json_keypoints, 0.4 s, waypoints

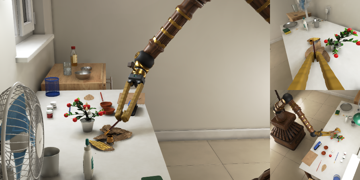R 999 -4 63, 37 67 -64, 88 -48 1, 4. Camera 1063 1438 598, -8 -96 -28, -100 8 0
{"arm": {"points": [955.1, -84.7, 140.4, 988.6, 1.8, 63.3, 1009.8, -9.7, 63.5]}}

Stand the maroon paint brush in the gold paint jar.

{"arm": {"points": [1036.0, -67.8, 236.0, 1029.8, -2.5, 134.9, 1048.9, -8.0, 132.2]}}
